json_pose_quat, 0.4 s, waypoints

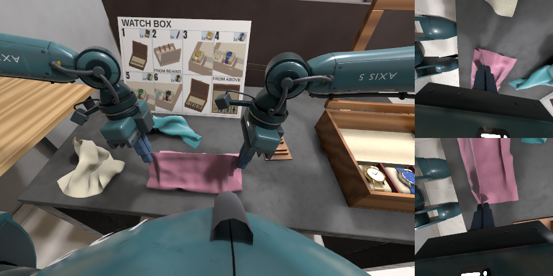R 343 -50 83, -17 20 -97, 98 6 -17, 2. L 336 174 85, -17 -21 -96, 98 -2 -17, 2. Base. Head 6 49. Camera 107 8 430, 66 7 -75, 10 -100 0
{"right": {"position": [0.343, -0.050, 0.083], "rotation": [0.132, -0.685, -0.716, -0.011], "gripper": 0.002}, "left": {"position": [0.336, 0.174, 0.085], "rotation": [0.012, 0.700, 0.700, -0.137], "gripper": 0.002}, "base": [0.000, 0.000, 0.000], "head": [0.100, 0.851]}

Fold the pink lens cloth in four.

{"right": {"position": [0.365, -0.050, 0.066], "rotation": [0.157, -0.682, -0.714, 0.014], "gripper": 0.000}, "left": {"position": [0.357, 0.174, 0.068], "rotation": [-0.013, 0.695, 0.701, -0.162], "gripper": 0.000}, "head": [0.101, 0.851]}
